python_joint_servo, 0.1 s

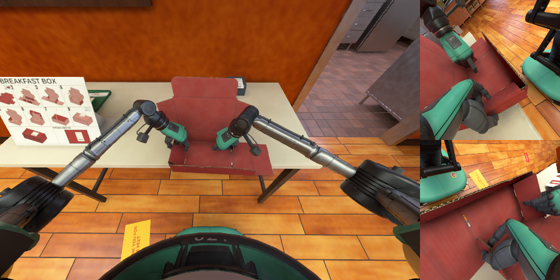R joints 47 34 -61 100 53 -75 -57, 470 -91 835, 39 -33 -86, -18 89 -42, 28, tips 19 32 124, 18 44 123, -1 105 123, -10 43 56, -22 42 51. L joints 37 36 -39 94 70 -83 -56, 451 140 850, 1 17 -99, 1 99 17, 20, tips 15 -26 123, 14 -77 125, 6 -44 70, -10 -41 62, -22 -40 56. Torso joints 300. Base. Head 0 48. Camera 106 -1 1348, 62 0 -79, 0 -100 0
right.servo_j([0.822, 0.602, -1.060, 1.738, 0.929, -1.302, -0.999])
right.gripper.move(0.028)
right.move_thumb(0.019, 0.032, 0.124)
right.move_index(0.018, 0.044, 0.123)
right.move_middle(-0.001, 0.105, 0.123)
right.move_ring(-0.010, 0.043, 0.056)
right.move_little(-0.022, 0.042, 0.051)
left.servo_j([0.648, 0.628, -0.689, 1.646, 1.219, -1.456, -0.972])
left.gripper.move(0.020)
left.move_thumb(0.015, -0.026, 0.123)
left.move_index(0.014, -0.077, 0.125)
left.move_middle(0.006, -0.044, 0.070)
left.move_ring(-0.010, -0.041, 0.062)
left.move_little(-0.022, -0.040, 0.056)
torso.move(0.300)
base.move(0.000, 0.000, 0.000)
head.move(0.001, 0.836)

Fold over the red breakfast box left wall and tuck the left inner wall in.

right.servo_j([0.831, 0.581, -1.083, 1.701, 0.906, -1.326, -0.997])
right.gripper.move(0.013)
right.move_thumb(0.019, 0.060, 0.112)
right.move_index(0.021, 0.025, 0.113)
right.move_middle(0.002, 0.107, 0.125)
right.move_little(-0.021, 0.042, 0.051)
left.servo_j([0.573, 0.648, -0.598, 1.588, 1.368, -1.390, -1.118])
left.gripper.move(0.005)
left.move_thumb(0.016, -0.026, 0.123)
left.move_index(0.016, -0.066, 0.124)
left.move_middle(0.006, -0.044, 0.069)
left.move_little(-0.021, -0.040, 0.056)
base.move(0.000, 0.000, -0.001)
